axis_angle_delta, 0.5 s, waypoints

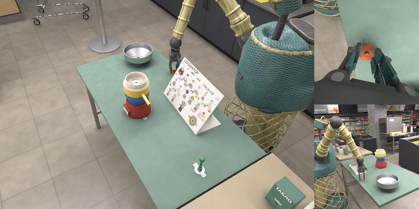R 539 -371 35, 0 1 -100, 100 -4 0, 36. Base. Camera 939 1122 1192, -12 -69 -71, -98 17 0

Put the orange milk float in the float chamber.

position: 0.0 0.0 -0.1; gripper: 0.2
base: 0.0 0.0 0.0
